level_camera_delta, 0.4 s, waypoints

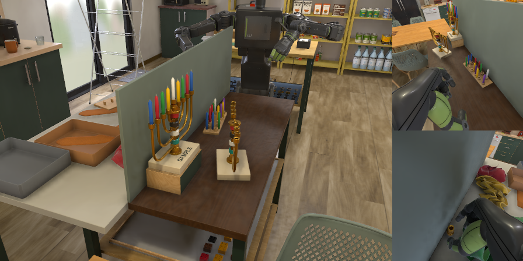R 46 603 1707, 44 89 -11, -26 1 -97, 23, tips 15 20 124, 15 73 125, 6 44 74, -10 40 66, -21 39 60. L 372 448 1690, -46 87 19, 38 0 93, 34, tips 15 -13 110, 15 -81 111, 6 -43 74, -10 -40 66, -22 -39 59. Base. Camera 1542, 0 45 89, 100 0 0

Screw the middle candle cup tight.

R503563468498507493501t500500500i500500500m500500499r500500499l501499499 L500500500500500500499t500500500m500500500r500500500l500500500 B500500500
